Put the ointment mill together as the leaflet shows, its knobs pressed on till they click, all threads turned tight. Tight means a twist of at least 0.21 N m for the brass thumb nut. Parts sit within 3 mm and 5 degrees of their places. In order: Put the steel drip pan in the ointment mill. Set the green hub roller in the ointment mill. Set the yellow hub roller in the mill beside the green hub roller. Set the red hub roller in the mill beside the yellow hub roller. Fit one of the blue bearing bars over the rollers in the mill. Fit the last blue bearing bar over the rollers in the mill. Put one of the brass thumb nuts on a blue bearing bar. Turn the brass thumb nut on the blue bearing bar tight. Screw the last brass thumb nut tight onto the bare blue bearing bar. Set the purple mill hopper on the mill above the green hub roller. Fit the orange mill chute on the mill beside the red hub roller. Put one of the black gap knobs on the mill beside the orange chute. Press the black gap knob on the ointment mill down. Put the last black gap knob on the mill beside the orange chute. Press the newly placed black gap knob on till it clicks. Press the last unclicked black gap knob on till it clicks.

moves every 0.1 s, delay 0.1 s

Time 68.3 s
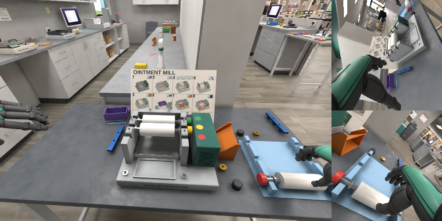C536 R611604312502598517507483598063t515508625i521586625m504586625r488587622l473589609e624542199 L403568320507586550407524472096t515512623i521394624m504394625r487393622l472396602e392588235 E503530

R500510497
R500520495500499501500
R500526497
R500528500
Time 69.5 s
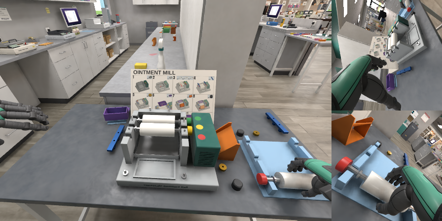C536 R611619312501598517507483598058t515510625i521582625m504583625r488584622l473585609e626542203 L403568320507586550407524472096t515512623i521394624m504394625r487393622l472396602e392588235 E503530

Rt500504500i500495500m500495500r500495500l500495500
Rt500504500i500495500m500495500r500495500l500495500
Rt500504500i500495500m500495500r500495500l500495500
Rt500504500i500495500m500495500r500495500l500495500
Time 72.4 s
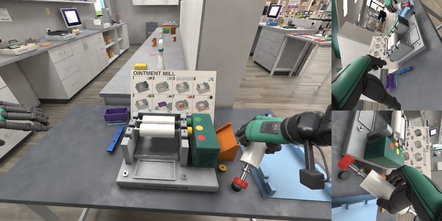C536 R565585323539585535417516553042t518518625i520575625m504574625r488574621l473571609e626534237 L403569320507586550407524472096t515512623i521394624m504394625r487393622l472396602e392588235 E503530

R460482507499475485500t499553475e485485543
R460484507499475485500
R461488506499476485500
R461489506499476485500
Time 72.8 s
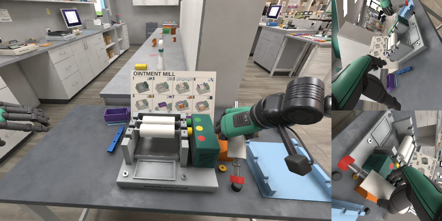C536 R549579326542577548409535522042t517518625i520575625m504575625r488574621l473571609e619529255 L403569320507587550407524472096t515512623i521394624m504394625r487393622l472396602e392588235 E503530

R462490507499476484500
R462491507500475484500e470484537
R462492506500475484500e467485533
R462494506499476485500e464486531
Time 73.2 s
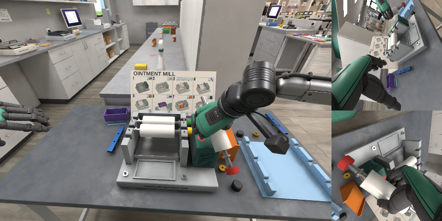C536 R534575330539569562417555490042t517518625i520575625m504575625r488575622l473572609e607523270 L403569320507587550407524472096t515512623i521394624m504394625r487393622l472396602e392588235 E503530

R462495506499476485500t499552475e463489529
R463497506499475484500e462490526
R462499507499475484500e459490524
R463502507499475485500
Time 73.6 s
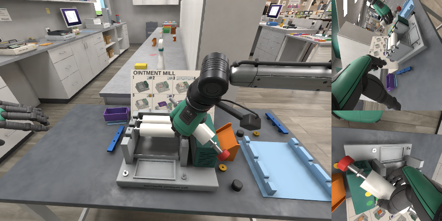C536 R518574334530562572440571464042t516518624i520575625m504575625r488575622l473572609e591518281 L403569320507586550407524472096t515512623i521394624m504394625r487393622l472396602e392588235 E503530

R463505507499476485500
R464507506500476484500
R463509507500475484500
R465512507499476485500
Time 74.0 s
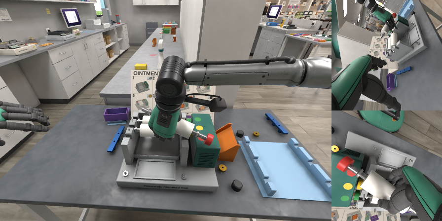C536 R503577338517558580472580447042t516518624i520575625m504575625r488575622l473572609e574518289 L403569320507587550407524472096t515512623i521394624m504394625r487393622l472396602e392588235 E503530

R473516505499482488500
R483518502500488492500e477505505
R493512500e490503502
R498504499e496502501
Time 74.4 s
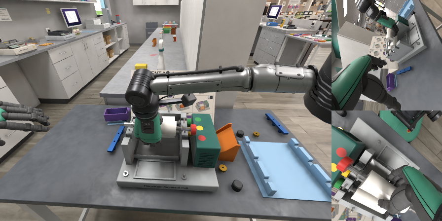C536 R492585340506558582498582442042t515518624i520575625m504575625r488576622l473573609e563521291 L404569320507587550407524472096t515512623i521394624m504394625r487393622l472396602e393588235 E503530

Re499499500
R500497498500499500500
hold
hold
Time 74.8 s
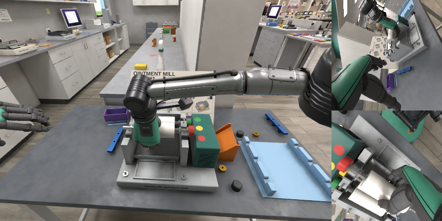C536 R492586340505558582498582442042t515518624i520575625m504575625r488576622l473573609e563521291 L403569320507587550407524472096t515512623i521394624m504394625r487393622l472396602e392588235 E503530

hold
hold
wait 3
R501502494500501499500
R501506490
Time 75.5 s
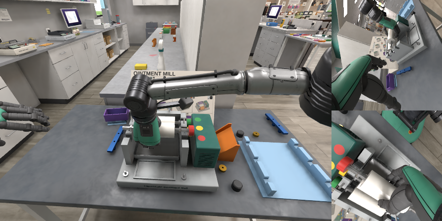C536 R492586340506558582498582442042t515518624i520575625m504575625r488576622l473573609e563521291 L403569320507586550407524472096t515512623i521394624m504394625r487393622l472396602e392588235 E503530

R501505491499501499500
R500501496
R500503499
R500509499
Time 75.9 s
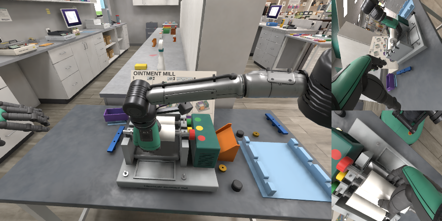C536 R492588338507558581498581442042t515518624i520575625m504575625r488576622l473573609e563522292 L403569320507586550407524472096t515512623i521394624m504394625r487393622l472396602e392588235 E503530

R500512499
R500511498
R500506498
hold
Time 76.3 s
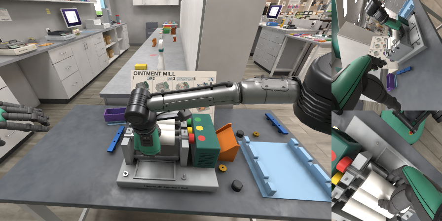C536 R492594337507558581499581442042t515518624i520575625m504575625r488576622l473573609e562524292 L403569320507587550407524472096t515512623i521394624m504394625r487393622l472396602e392588235 E503530

hold
hold
R500501499l500497500
R500507499t500541485i500476493m501487496r500494499l500498500
R500507499t499515497i501492499m500495499r500498500l500499500
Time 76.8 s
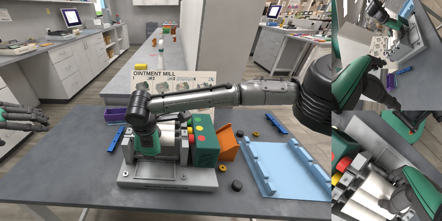C536 R492595338507558581498581442042t515518624i520575625m504575625r487576622l473573609e562525292 L403569320507586550407524472096t515512623i521394624m504394625r487393622l472396602e392588235 E503530

R500503498t500499500i500501500m500501500r500501500l500501500
Rt500498500i500501500l500501500
R500499498m500500499r500501500l500501500
R500499498t500499500i500499500m500500499r500501500l500502500
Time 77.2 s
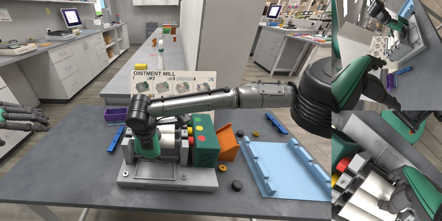C536 R492596337507558581499581442048t515516624i520579626m504579626r487579622l473575609e562526293 L403569320507586550407524472096t515512623i521394624m504394625r487393622l472396602e392588235 E503530

R500501499t500493500i500505500m500505500r500506500l500507500
Rt500489500i500512500m500512500r500512499l501509500
R500502500t500496500i501508500m500506500r500506500l500506500
R500502499t500495500i501507500m500507500r500507500l500508500
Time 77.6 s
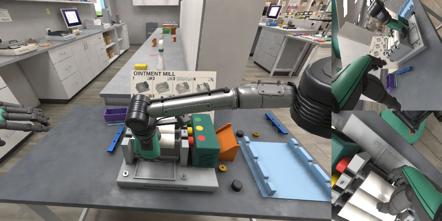C536 R492597337507558581498581442065t515508625i520589626m504588626r487588622l473583609e562526293 L403569320507586550407524472096t515512623i521394624m504394625r487393622l472396602e392588235 E503530

Ri500502500m500502500r500503500l500504500
Ri500500499m500501500r500501500
Rt500499500i500497500m500498500r500498500l500501500
Ri500497500
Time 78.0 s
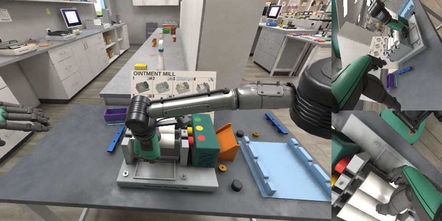C536 R492597337507558581499581442068t515506625i521588625m504589626r487589622l474586610e562526293 L403569320507586550407524472096t515512623i521394624m504394625r487393622l472396602e392588235 E503530

hold
R500499498
R500494491
R499486482
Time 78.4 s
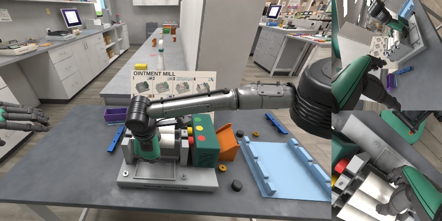C536 R492596336507558581499581442067t515506625i521587626m504588626r487588622l473588609e562525292 L403569320507586550407524472096t515512623i521394624m504394625r487393622l472396602e392588235 E503530

R498478478e503485497
R498471479e503482496
R499460486e505479495
R499452494e505477493
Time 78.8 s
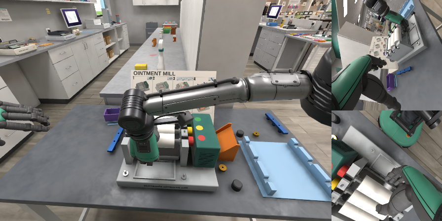C536 R491585328507558581499581442067t515506625i521587626m504588626r487588622l473588609e564519291 L403569320507586550407524472096t515512623i521394624m504394625r487393622l472396602e392588235 E503530

R500456499
R500468500
R500481501
hold
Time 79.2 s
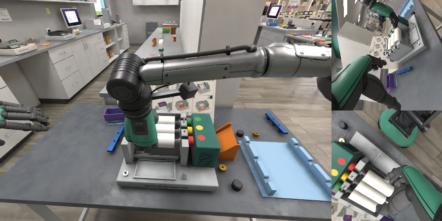C536 R491570328507558581499581442067t515506625i521587626m504588626r487588622l473588609e565512289 L403569320507586550407524472096t515512623i521394624m504394625r487393622l472396602e392588235 E503530

hold
R500500500
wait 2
R500500500
hold
R500500501
hold
R500500500
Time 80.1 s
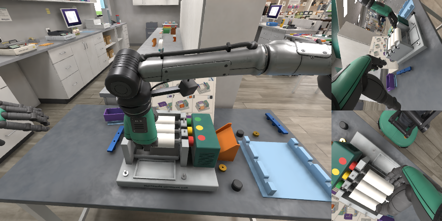C536 R491570328507558581499581442067t515506625i521587626m504588626r487588622l473588609e565513289 L403569320507586550407524472096t515512623i521394624m504394625r487393622l472396602e392588235 E503530

hold
B502500500
B506501500
B514501500
B521501499
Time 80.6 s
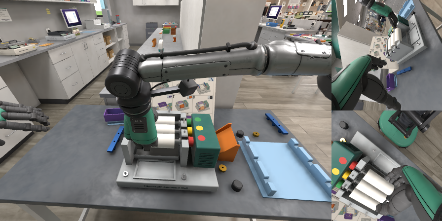C536 R491570328507558581499581442067t515506625i521587626m504588626r487588622l473588609e565513291 L403568320507586550407524472096t515512623i521394624m504394625r487393622l472396602e392588237 E503530

B529500499
B534501499
B538501499
B540501499
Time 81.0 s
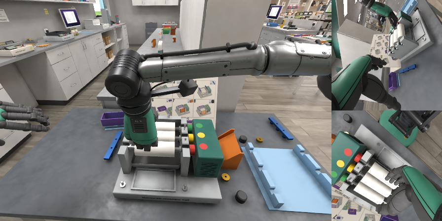C536 R491570328507558581499581442067t515506625i521587626m504588626r487588622l473588609e565513291 L403569320507586550407524472096t515512623i521394624m504394625r487393622l472396602e392588237 E503530

B541501499
B541501499
R500500500 B539501499
B536501499
